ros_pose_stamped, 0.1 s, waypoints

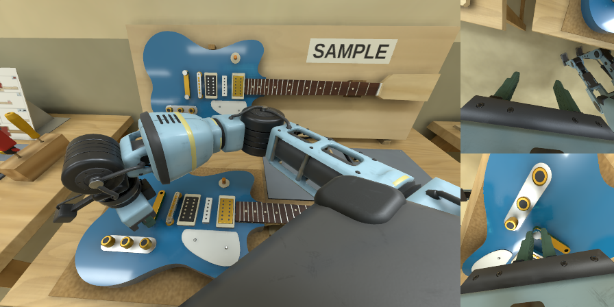R 429 49 917, 0 0 -100, 97 24 0, 16. L 354 400 1031, 0 0 -100, -59 -81 0, 70. Base. Head -32 45. Camera 187 -43 1303, 60 -37 -71, -53 -85 0
right_pose: {position: {x: 0.4285, y: 0.0492, z: 0.9168}, orientation: {x: -0.618, y: -0.786, z: -0.001, w: 0.000}}
right_gripper: {position: 0.0161}
left_pose: {position: {x: 0.3543, y: 0.3997, z: 1.0313}, orientation: {x: -0.950, y: 0.312, z: 0.002, w: 0.002}}
left_gripper: {position: 0.0695}
base: {forward: 0.0000, left: 0.0000, turn_left: 0.000}
head: {pan: -0.557, tilt: 0.785}

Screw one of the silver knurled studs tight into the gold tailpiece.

right_pose: {position: {x: 0.4285, y: 0.0493, z: 0.9179}, orientation: {x: -0.614, y: -0.789, z: 0.000, w: 0.001}}
right_gripper: {position: 0.0209}
left_pose: {position: {x: 0.3545, y: 0.3996, z: 1.0315}, orientation: {x: -0.950, y: 0.312, z: 0.002, w: 0.002}}
left_gripper: {position: 0.0691}
base: {forward: -0.0003, left: 0.0003, turn_left: 0.000}
head: {pan: -0.555, tilt: 0.785}
